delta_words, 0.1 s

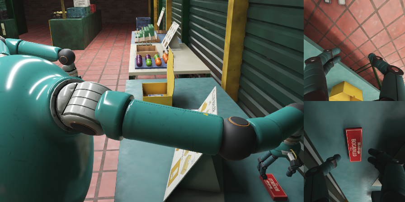R 407 563 742, 0 98 18, -100 0 0, 67, tips 0 -43 146, 12 41 147, -12 41 147. L -350 489 1179, 9 99 10, -76 0 65, 68, tips 0 44 146, 12 -42 147, -12 -42 147. Base. Camera 1410, 0 37 93, 100 1 0

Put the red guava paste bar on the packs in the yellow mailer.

R down 2 tipaway 0 open 1t500500500i500500500m500501500 L down 1t500500500i500500500m500500500 B500500500
